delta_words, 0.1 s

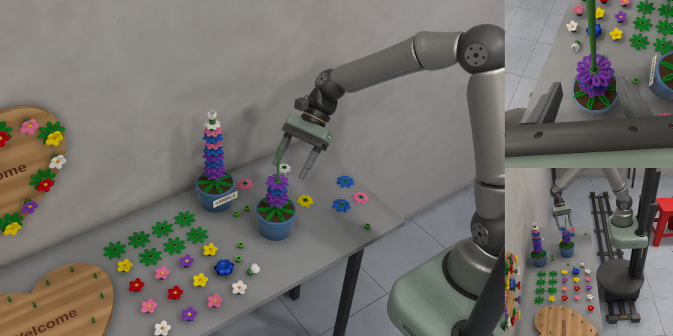R 100 859 976, -44 71 -56, -79 0 62, 67. Camera 1050, 1 66 75, 100 -1 0

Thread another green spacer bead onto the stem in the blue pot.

R right 45 down 6 away 14 ccw 1
